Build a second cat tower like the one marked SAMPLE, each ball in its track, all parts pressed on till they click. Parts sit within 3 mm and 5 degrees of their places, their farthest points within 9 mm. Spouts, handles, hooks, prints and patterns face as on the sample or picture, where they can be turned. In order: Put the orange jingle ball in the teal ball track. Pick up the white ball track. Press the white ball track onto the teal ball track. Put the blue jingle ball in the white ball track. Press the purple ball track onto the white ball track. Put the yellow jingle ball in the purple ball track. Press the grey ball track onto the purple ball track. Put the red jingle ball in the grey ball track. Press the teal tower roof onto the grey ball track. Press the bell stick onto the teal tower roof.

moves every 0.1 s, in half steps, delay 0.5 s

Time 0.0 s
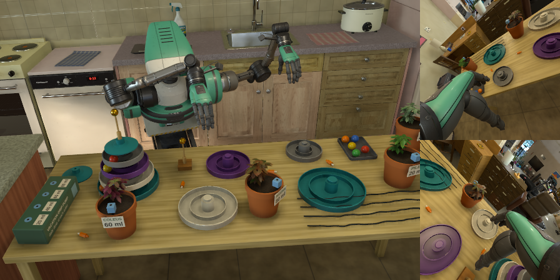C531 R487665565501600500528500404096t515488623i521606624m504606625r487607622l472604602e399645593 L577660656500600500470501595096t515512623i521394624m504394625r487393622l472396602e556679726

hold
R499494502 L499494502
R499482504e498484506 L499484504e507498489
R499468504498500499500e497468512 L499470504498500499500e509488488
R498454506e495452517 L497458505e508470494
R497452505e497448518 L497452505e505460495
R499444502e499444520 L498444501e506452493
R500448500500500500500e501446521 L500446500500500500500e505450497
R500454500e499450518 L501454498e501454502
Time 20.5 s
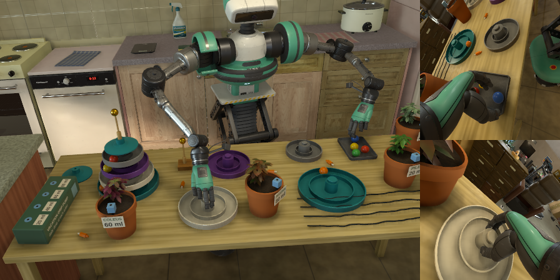C531 R485721513500600500513500401040t516517624i524572625m506573625r490543556l478542551e435638599 L655714618514598516566478572056t515489624i524418625m506418625r490460566l479461560e655649707

R537476600500490500500
R542486599502490499500
R550494597502490499500
R560496593502490500500
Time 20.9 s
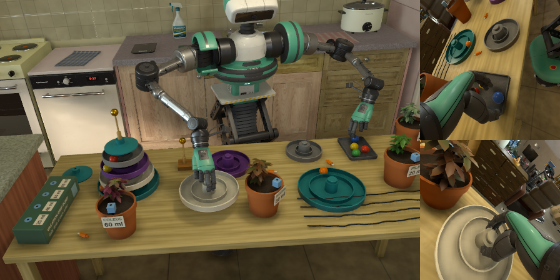C531 R488707523500600500518500402039t516518624i524572626m506573625r490543556l478541552e428634605 L655714618514598516566478572056t514489624i524418625m506418625r490460566l479461560e655649707

R572498584502490500500e513496481
R584496570500490500500
R594494552500490500500
R600494537502490500500
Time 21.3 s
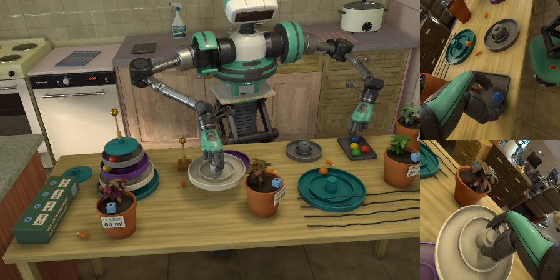C531 R496702544500600500525500403039t516518624i523572626m506573625r490543556l478541551e421632613 L655714618514598516566478572056t514489624i524418625m506418625r490460566l479461560e655649707

R605492517502490500500
R609490502502490499500e589498429
R609490492500490498500
R607492483500490500500
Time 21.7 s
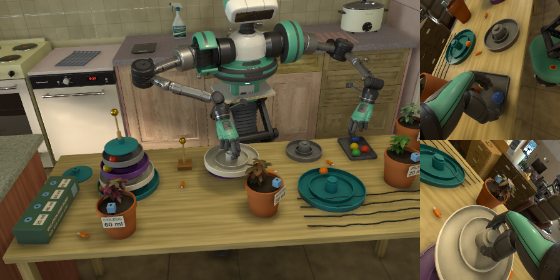C531 R513701561500600499533499405039t516518624i523572626m506573625r490543556l478541551e423632610 L655714618515598516566478572056t514489624i524418625m506418625r490460566l479461560e655649707

R605494474500490500500
R605494468500490498500t503542485i498478493r500501500l500500499
R602498461500490498500
R599500456499490498500
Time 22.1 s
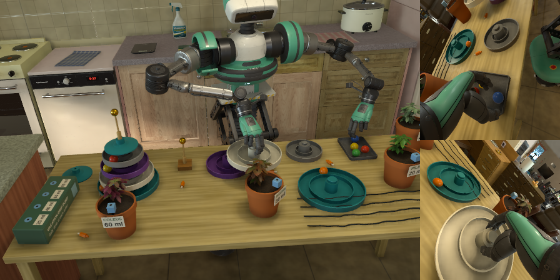C531 R536699563500600501540501408039t516518624i523572626m506573625r490543556l478541551e440633594 L655714618515598516566478572056t515489624i524418625m506418625r490460566l479461560e655649707

R598500454499490498500
R596502451498490500500
R595504447498490500500
R594508445499490498500
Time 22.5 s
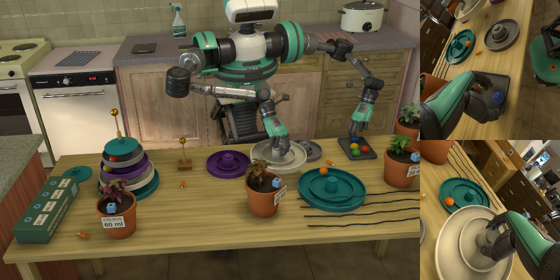C531 R559699558500600501546502411039t516518624i524572626m506573625r490543556l478541551e461634584 L655714618515598516566478572056t515489624i524418625m506418625r490460566l479461560e655649707

R590512444499490498500
R586514445499490498500
R567516455499492498500
R545516466498496500500
